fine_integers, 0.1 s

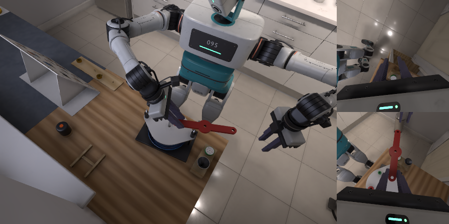R 495 24 1023, -19 55 -82, 94 33 0, 27. L 412 349 996, -1 0 -100, 88 47 0, 34. Base. Camera 858 92 1647, -51 -17 -84, -44 89 8
49511,2363,102304,-14998,-21211,-4827,2746,41156,34866,99647,-16128,-26899,28,3388,0,0,0

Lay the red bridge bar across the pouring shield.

49513,2362,102403,-14974,-21198,-4827,46,41127,34857,99719,-16138,-26929,6,3388,-1,1,-1117
